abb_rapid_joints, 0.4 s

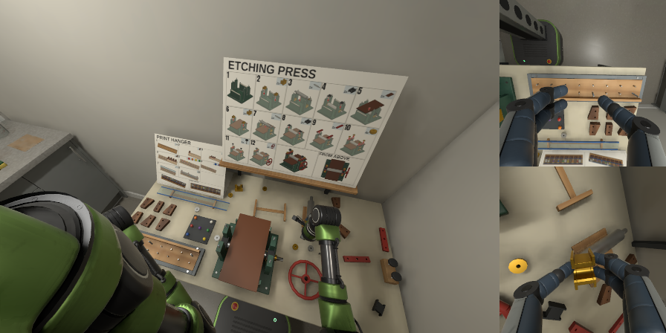R joints -10 -3 107 11 -109 28, 497 -147 958, 52 -4 -85, 81 -29 51, 23, tips 0 -20 144, 12 20 146, -12 20 146. L joints 59 -17 140 -20 -88 -160, 191 494 1080, -8 0 -100, 7 100 0, 44, tips 0 31 145, 12 -30 146, -12 -30 146. Torso joints 774. Base. Camera 106 20 1776, 62 17 -77, 26 -97 0
T_ROB_R: MoveAbsJ [-9.7,-2.8,106.6,10.8,-108.7,27.8], vmax, fine, tool0;
T_ROB_R: g_MoveTo 23.2;
T_ROB_R: Set_thumb [0.0,-20.1,144.3];
T_ROB_R: Set_index [11.5,20.1,146.3];
T_ROB_R: Set_middle [-11.5,20.3,145.9];
T_ROB_L: MoveAbsJ [58.9,-16.6,140.2,-20.0,-88.3,-160.4], vmax, fine, tool0;
T_ROB_L: g_MoveTo 44.0;
T_ROB_L: Set_thumb [0.0,31.2,145.4];
T_ROB_L: Set_index [11.5,-30.0,146.3];
T_ROB_L: Set_middle [-11.5,-29.8,146.4];
Set_torso [774.0];
Set_base [0.0,0.0,0.0];

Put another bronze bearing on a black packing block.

T_ROB_R: MoveAbsJ [-25.9,0.1,111.8,25.2,-106.2,74.9], vmax, fine, tool0;
T_ROB_R: g_MoveTo 8.3;
T_ROB_R: Set_thumb [0.0,-2.4,137.1];
T_ROB_R: Set_index [11.5,3.3,140.5];
T_ROB_R: Set_middle [-11.5,4.6,140.1];
T_ROB_L: MoveAbsJ [59.1,-16.6,140.2,-19.8,-88.2,-160.5], vmax, fine, tool0;
T_ROB_L: Set_thumb [0.0,31.6,145.1];
T_ROB_L: Set_index [11.5,-30.5,146.6];
T_ROB_L: Set_middle [-11.5,-29.6,146.5];
Set_base [0.0,0.1,0.0];
